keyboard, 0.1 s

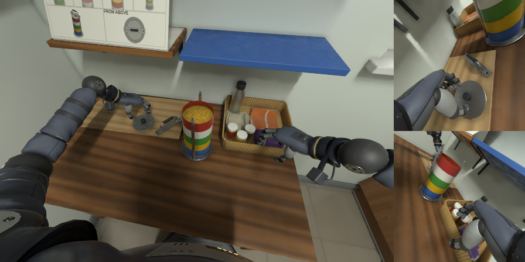R 247 449 270, -14 97 20, -54 -24 80, 59, tips 15 10 125, 24 84 126, 7 84 126, -10 40 66, -21 39 60. L -267 527 504, 0 100 0, -85 0 -53, 48, tips 15 -16 124, 21 -80 126, 4 -80 125, -13 -81 122, -28 -85 109. Base. Head 8 52. Camera 596, 0 79 62, 100 0 0

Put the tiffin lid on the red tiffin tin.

L> z2 thumb 0 -1 0 index 0 2 1 middle 1 1 0 little 0 1 0
